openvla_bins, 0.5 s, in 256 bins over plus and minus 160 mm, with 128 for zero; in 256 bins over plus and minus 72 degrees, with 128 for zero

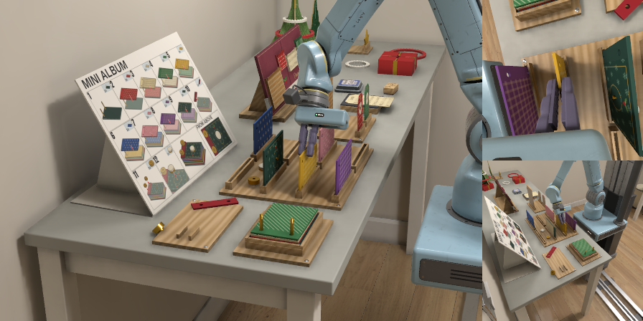R 129 -22 1629, -17 97 -18, -94 -10 32, 6. Camera 683, -2 -93 -38

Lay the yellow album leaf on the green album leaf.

128 122 126 128 128 128 0
